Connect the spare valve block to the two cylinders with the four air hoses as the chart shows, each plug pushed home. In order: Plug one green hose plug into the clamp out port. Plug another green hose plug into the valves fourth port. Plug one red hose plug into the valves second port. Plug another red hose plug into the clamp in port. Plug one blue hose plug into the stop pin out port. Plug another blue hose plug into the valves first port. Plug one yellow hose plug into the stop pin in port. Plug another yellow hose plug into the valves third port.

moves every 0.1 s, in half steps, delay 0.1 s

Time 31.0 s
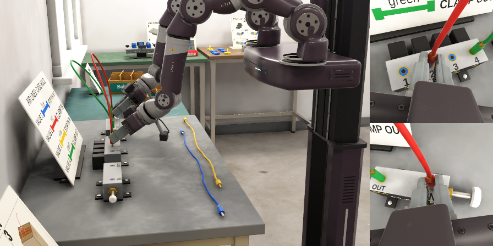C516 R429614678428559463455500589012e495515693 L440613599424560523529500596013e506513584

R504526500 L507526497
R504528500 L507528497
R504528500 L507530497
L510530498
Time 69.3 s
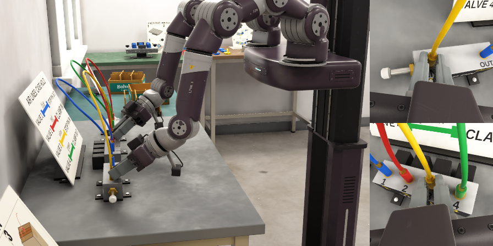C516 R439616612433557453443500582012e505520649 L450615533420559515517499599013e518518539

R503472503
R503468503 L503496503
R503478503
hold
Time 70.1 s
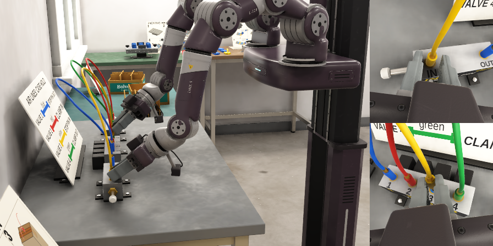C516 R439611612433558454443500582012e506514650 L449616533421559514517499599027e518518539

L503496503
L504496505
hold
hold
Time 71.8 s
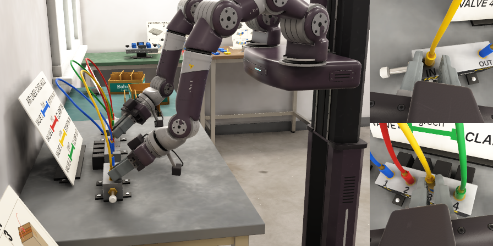C516 R439614612433558453443500582012e505518649 L450616533421559514517499599027e518517539

R503520503
R503526503
R506528504
R506530504
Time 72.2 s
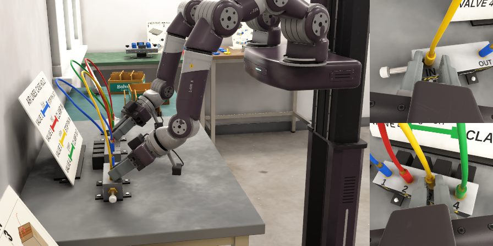C516 R439616612432556453443500582012e505520649 L450615533421559514517499599027e518517539

R507528506
hold
R508522505504500494500
R507514506
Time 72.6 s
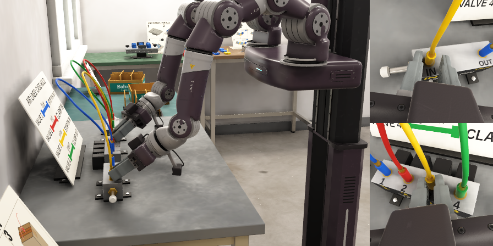C516 R439617612432555452443500582012e504522649 L450615533421559514517499599027e518518539

R506504504
R503498503
R503494503
R503496503
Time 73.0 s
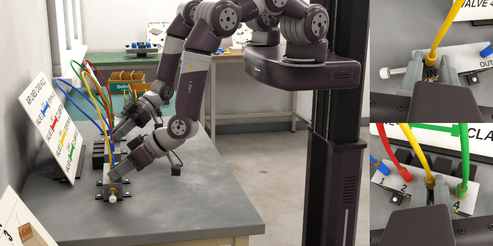C516 R439617612433558453443500582012e505520649 L450616533421559514517499599027e518517539

R503498503
hold
hold
hold
R503498503500500500514
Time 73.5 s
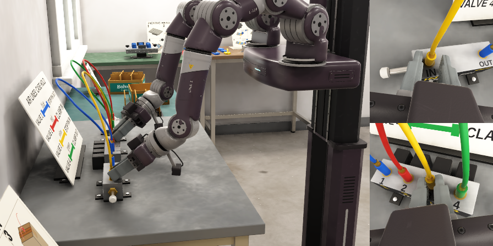C516 R439617612433558453443500582012e505520649 L450616533421559514517499599027e518517539

hold
hold
hold
R509494507e516502509 L511492500e497502499
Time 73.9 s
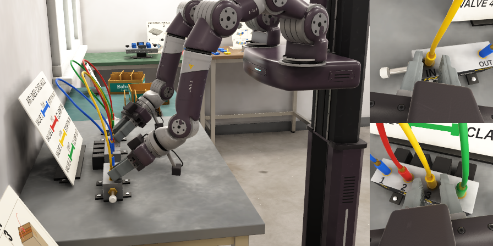C516 R439617612433558453443500582026e505520649 L450615533421559514517499599027e518517539

R524482518e523486515 L528480495e519482495
R542470535501500497500 L551470487
R554466550504500494500 L567464478500500496500
R560466560505500492509 L577464472498500488510
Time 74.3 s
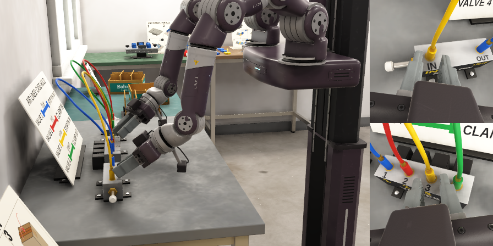C516 R443613615434559454443500582026e508516652 L455612532421559514517499599027e522513538

R562466570508500488500 L581462464496500484500
R561468575509500486513 L584466461497500482513
R559472574511500485500 L581470460497500482500
R554476567509500486510 L573476461498500484510
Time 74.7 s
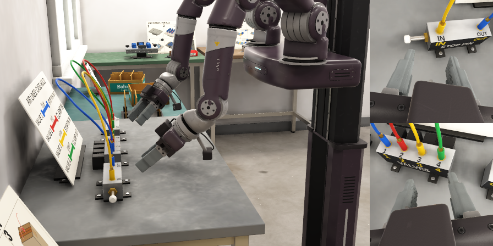C516 R456606629438566457443500582049e513502660 L472605524427567513516499599050e531501532

R547480561508500488500 L565480464499500486500
R538484554506500489507 L554482468497502486506
R531488546507500491500 L546484474498502488500
R521492533504500494500 L531490481499500492500
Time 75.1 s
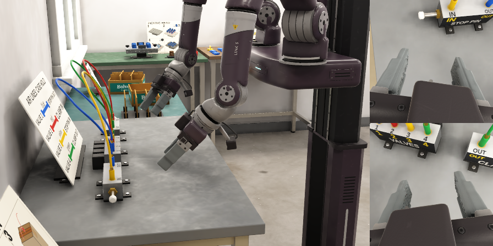C516 R466602642445574461443500582066e517493667 L486600517434574512516499599066e539492528

R510494515 L516494492
R504498505
hold
hold
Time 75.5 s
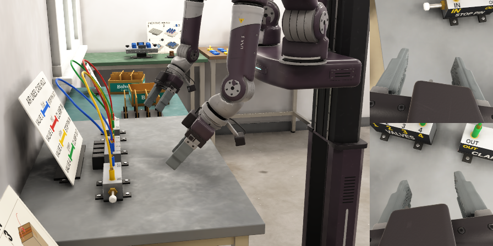C516 R469601646446576463443500582066e518490669 L490599514437577511516499599066e541490526

hold
hold
hold
hold
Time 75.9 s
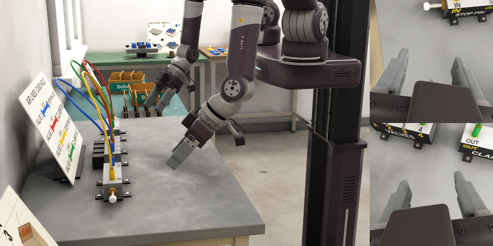C516 R469601646446576463443500582066e518490669 L490599514437577511516499599066e541490526

hold
hold
hold
hold
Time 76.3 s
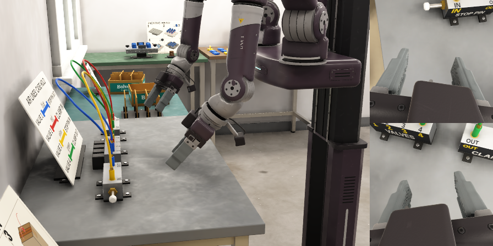C516 R469601646447576463443500582066e518490669 L490599514437577511516499599066e541490526

done
